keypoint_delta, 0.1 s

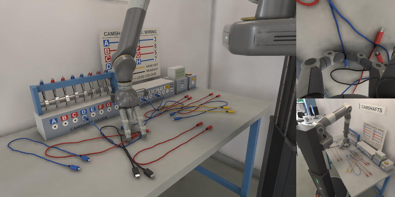R -102 398 790, 0 100 0, 35 0 -94, 4, tips 0 -15 158, 30 125 157, 0 12 160, -30 123 159. Base. Camera 1255, -1 33 95, 100 4 0

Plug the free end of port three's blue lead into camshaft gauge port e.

R501500500502499496499499505t500503500i500500501m500495500r500503497 B500500500
